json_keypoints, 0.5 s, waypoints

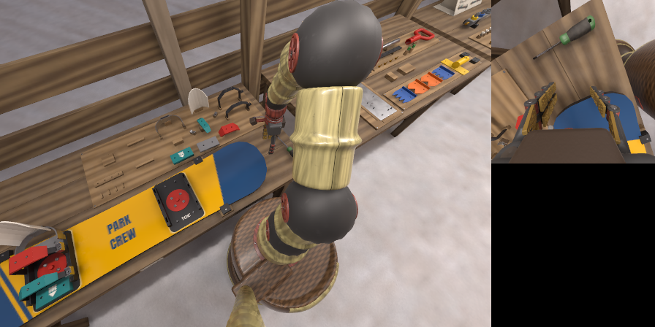R 379 -244 108, 0 -1 -100, -87 49 0, 74. Base. Camera 28 150 865, 38 -28 -88, -59 -81 0
{"arm": {"points": [379.2, -243.3, 227.8, 420.3, -267.3, 107.9, 338.0, -221.1, 107.6]}, "base": [0.0, 0.0, 0.000]}

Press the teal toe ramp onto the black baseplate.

{"arm": {"points": [436.3, -161.4, 225.0, 481.7, -147.2, 105.1, 391.8, -176.2, 104.9]}, "base": [0.0, -0.4, 0.000]}
